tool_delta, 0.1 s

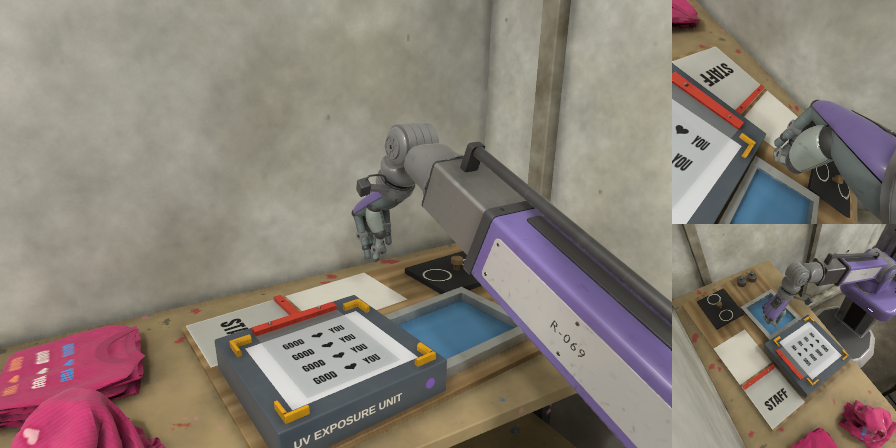R 52 349 836, 5 100 -7, -51 8 85, 0, tips 15 42 122, 21 55 121, 4 53 123, -13 54 119, -28 56 107. Base. Camera 531, -1 33 94, 100 4 0

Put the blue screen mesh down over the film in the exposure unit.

R478503518500500500515t500490500i500509502m500511500r500507500l500510500 B500500500
